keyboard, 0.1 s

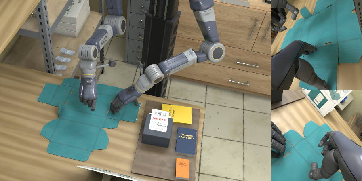R -115 1234 1032, 1 100 9, 5 9 -99, 29, tips 16 16 107, 16 77 108, 6 44 74, -10 40 67, -21 39 60. L 28 1309 1086, -3 100 -1, 96 3 26, 96, tips 15 13 123, 21 -106 124, 4 -107 125, -13 -107 122, -28 -104 102. Base. Camera 2174, 5 74 67, 100 -6 0

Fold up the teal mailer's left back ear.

R> d16 f3 s5 q9 j1 L> x7
